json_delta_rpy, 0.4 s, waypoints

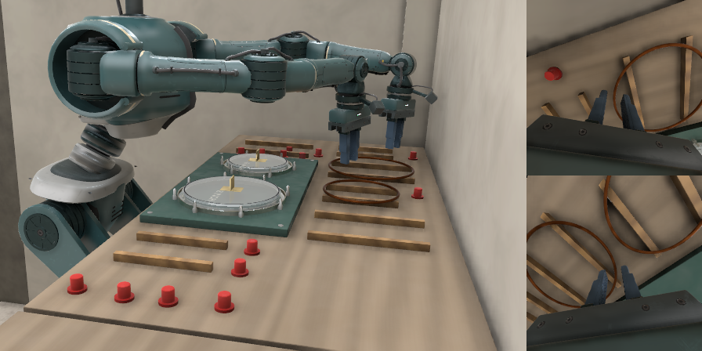R 508 131 63, 5 6 -100, -50 -86 -7, 26. L 615 323 63, -3 -5 -100, -50 -86 6, 26. Base. Camera 556 -1172 372, -19 94 -27, 98 20 3

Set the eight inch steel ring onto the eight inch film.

{"right": {"position": {"x": 0.6, "y": 2.5, "z": -37.9}, "rotation": {"roll": -0.2, "pitch": 0.4, "yaw": 0.0}}, "left": {"position": {"x": -0.4, "y": -6.0, "z": -38.1}}, "base": {"forward": -0.1, "left": 0.0, "turn_left": 0.0}}
